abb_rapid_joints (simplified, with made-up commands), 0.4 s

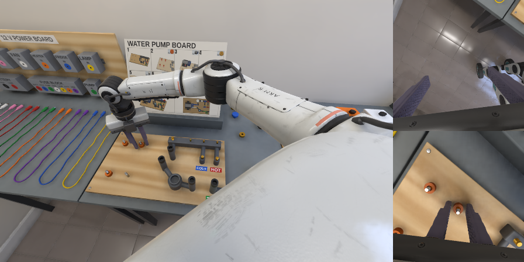R joints 83 9 -94 61 -93 82 63, 553 -44 30, 0 0 -100, -18 -98 0, 32. L joints 150 85 -122 112 -74 113 -151, 330 431 270, 0 0 -100, 0 -100 0, 128. Torso joints 395. Base. Head -34 49. Camera 134 -44 511, 54 -37 -76, -56 -83 0
T_ROB_R: MoveAbsJ [83.1,8.6,-94.3,60.6,-93.3,82.1,62.8], v10, fine, tool0;
T_ROB_R: g_MoveTo 32.4;
T_ROB_L: MoveAbsJ [149.6,84.5,-121.9,112.2,-74.2,113.3,-150.6], v10, fine, tool0;
T_ROB_L: g_MoveTo 128.0;
Set_torso [395.3];
Set_base [0.0,0.0,0.0];
Set_head [-34.1,49.0];

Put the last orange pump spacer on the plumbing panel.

T_ROB_R: MoveAbsJ [85.4,10.7,-93.4,64.0,-92.2,84.2,63.8], v80, fine, tool0;
T_ROB_R: g_MoveTo 43.3;
T_ROB_L: MoveAbsJ [149.6,84.5,-121.8,112.2,-74.1,113.3,-150.5], v10, fine, tool0;
Set_base [-0.1,0.0,0.0];
